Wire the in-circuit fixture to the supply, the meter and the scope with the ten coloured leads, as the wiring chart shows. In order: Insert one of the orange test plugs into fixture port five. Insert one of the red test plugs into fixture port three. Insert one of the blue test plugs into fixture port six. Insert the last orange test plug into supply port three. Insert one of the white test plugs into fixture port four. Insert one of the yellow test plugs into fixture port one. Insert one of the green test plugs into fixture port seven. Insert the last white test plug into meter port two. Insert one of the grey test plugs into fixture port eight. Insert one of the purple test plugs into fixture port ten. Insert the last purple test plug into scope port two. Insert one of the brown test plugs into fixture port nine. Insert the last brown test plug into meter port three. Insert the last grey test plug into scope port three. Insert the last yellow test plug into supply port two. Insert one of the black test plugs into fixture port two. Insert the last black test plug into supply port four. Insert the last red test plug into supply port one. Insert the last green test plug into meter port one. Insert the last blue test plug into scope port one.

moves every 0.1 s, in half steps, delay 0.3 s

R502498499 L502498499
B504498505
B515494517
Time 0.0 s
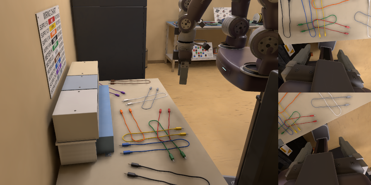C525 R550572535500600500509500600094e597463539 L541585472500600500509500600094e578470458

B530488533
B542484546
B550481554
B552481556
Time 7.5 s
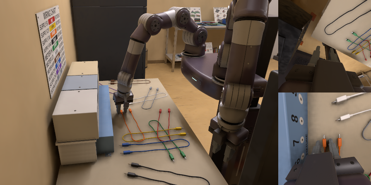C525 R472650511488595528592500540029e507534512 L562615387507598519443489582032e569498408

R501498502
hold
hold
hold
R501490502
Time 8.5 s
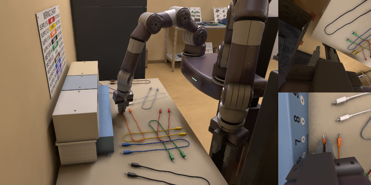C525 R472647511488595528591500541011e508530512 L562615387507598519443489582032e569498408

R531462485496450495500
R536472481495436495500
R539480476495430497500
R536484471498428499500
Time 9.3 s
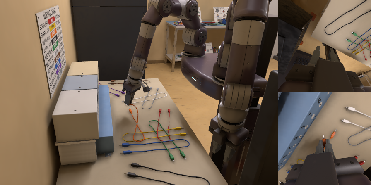C525 R483632503476596510541500591011e521514514 L562615387507598519443489582032e569498408

R472526466500454508500
R464526475502470506500
R460522484501484504500
R464516491
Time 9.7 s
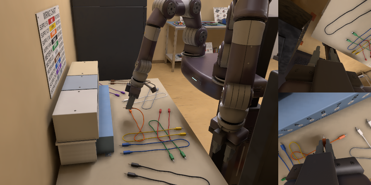C525 R482637494469595497493500600011e522520513 L562615387507598519443489582032e569498408

R474508497498500501500
R485502500
R494498502
hold
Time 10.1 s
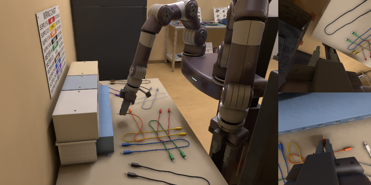C525 R474641491468595495482499598011e516524512 L562615387507598519443489582032e569498408

hold
R501498502
hold
hold
R494500502499500502500
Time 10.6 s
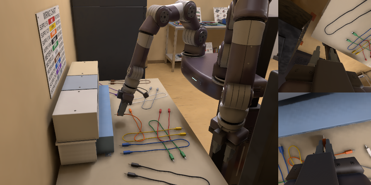C525 R472641490468595494482500598011e516525512 L562615387507598519443489582032e569498408

R487500499499500504500
R487498497
R487498499
R487498499
R487498497
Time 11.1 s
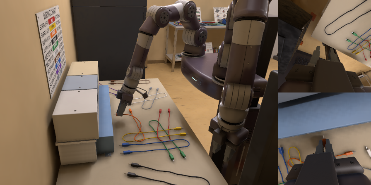C525 R470642490467594494482500598011e515526512 L562615387507598519443489582032e569498408

R485498498
R481498499499500502500
R479498498
R477498498
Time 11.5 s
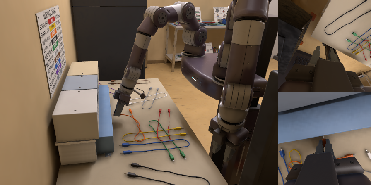C525 R468642489467594494482500598011e513526511 L562615387507598519443489582032e569498408

R472498497
R470498496
hold
hold
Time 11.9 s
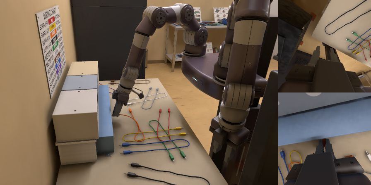C525 R466642489468594494482500598011e511526511 L563615387507598519443489582032e569498408

R485498498
R492498500
hold
R492498500
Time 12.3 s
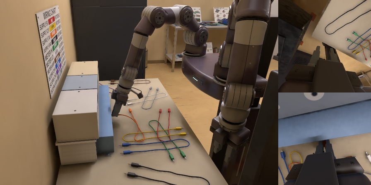C525 R466642489468595494482500598011e510526511 L563615387507598519443488582032e569498408

hold
hold
R496498501
R500498500501500502510
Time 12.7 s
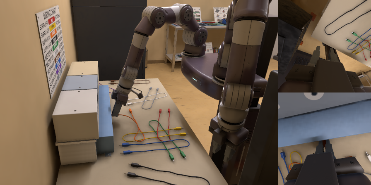C525 R466642489468594494482500598011e511526511 L562615387507598519443489582032e569498408

R502498501501500502507
hold
R509496502
R513496503
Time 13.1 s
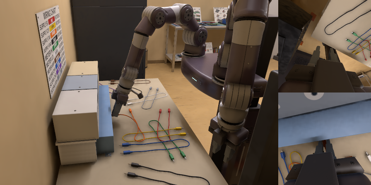C525 R466642489468594494482500598021e511526511 L562615387507598519443489582032e569498408

hold
hold
hold
R503498503500500500482
